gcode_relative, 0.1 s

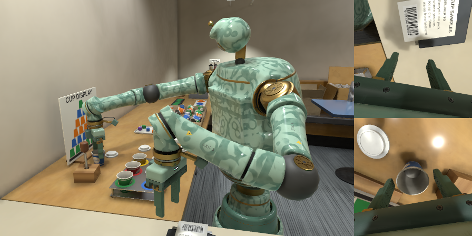R 644 -231 57, 0 1 -100, -25 97 1, 78. L 472 337 132, 1 0 -100, 75 66 0, 57. Base. Camera 609 872 518, -28 -92 -28, -96 29 -1

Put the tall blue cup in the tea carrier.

G4 P0
